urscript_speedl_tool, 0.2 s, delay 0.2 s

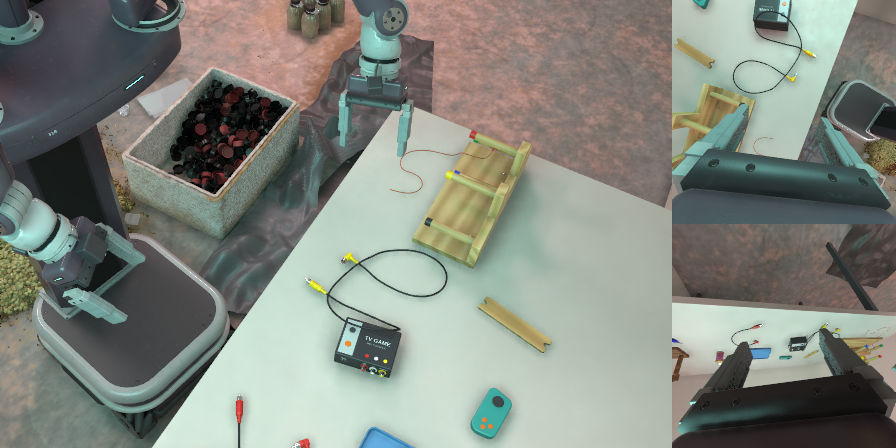R -271 943 582, 59 81 -4, 10 -3 99, 94. L 116 911 873, 0 92 -40, -94 13 31, 94. Camera 1125, 4 80 60, 100 -6 0

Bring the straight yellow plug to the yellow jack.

speedl(in_tool([-0.054, -0.003, 0.036, 0.10, 0.05, -0.66]), a=5) # right
rq_move(0) # right
speedl(in_tool([0.029, -0.008, 0.029, 0.09, -0.07, -0.19]), a=5) # left
rq_move(121) # left
